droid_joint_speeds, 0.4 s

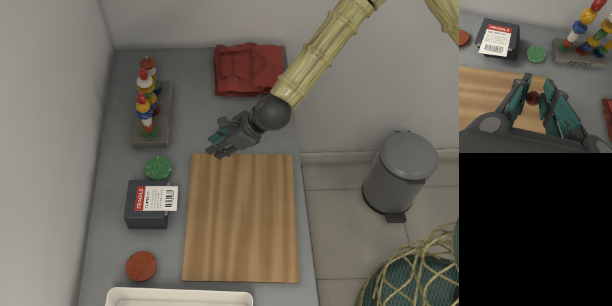R joints 131 26 41 106 -103 -44 84, 857 -109 156, 61 -1 -79, -1 -100 0, 25. Torso joints 585. Base. Camera 688 596 1234, 10 -54 -84, -98 -18 -1

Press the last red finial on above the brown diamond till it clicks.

[-0.04, 0.14, -0.05, -0.35, 0.26, 0.03, -0.48, 0.86, 0.002, 0.000, 0.000, 0.000]
